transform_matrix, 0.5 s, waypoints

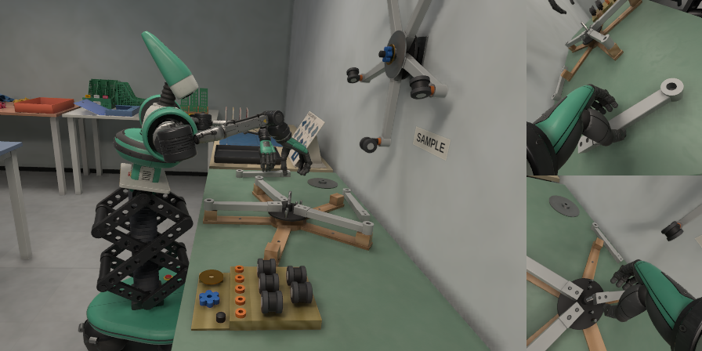R 478 -399 207, 1 0 -100, 99 10 1, 44, tips 15 17 124, 21 76 126, 4 76 125, -13 77 122, -27 79 109. L 568 148 50, 0 0 -100, 12 99 0, 44, tips 15 -17 125, 21 -77 126, 4 -76 125, -13 -77 122, -28 -79 109. Base. Camera -56 -1528 590, 33 89 -31, 94 -33 6
right matrix: -0.102 0.995 0.007 0.478 0.995 0.102 -0.001 -0.399 -0.001 0.006 -1.000 0.207; gripper: 0.044; thumb: 0.015 0.017 0.124; index: 0.021 0.076 0.126; middle: 0.004 0.076 0.125; ring: -0.013 0.077 0.122; little: -0.027 0.079 0.109
left matrix: -0.992 0.123 -0.001 0.568 0.123 0.992 -0.001 0.148 0.001 -0.001 -1.000 0.050; gripper: 0.044; thumb: 0.015 -0.017 0.125; index: 0.021 -0.077 0.126; middle: 0.004 -0.076 0.125; ring: -0.013 -0.077 0.122; little: -0.028 -0.079 0.109
base: 0.000 0.000 0.000

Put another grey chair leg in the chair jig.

right matrix: -0.102 0.995 0.006 0.478 0.995 0.102 -0.001 -0.399 -0.002 0.006 -1.000 0.207
left matrix: -0.993 0.117 -0.001 0.567 0.117 0.993 -0.001 0.148 0.001 -0.001 -1.000 0.019; gripper: 0.045
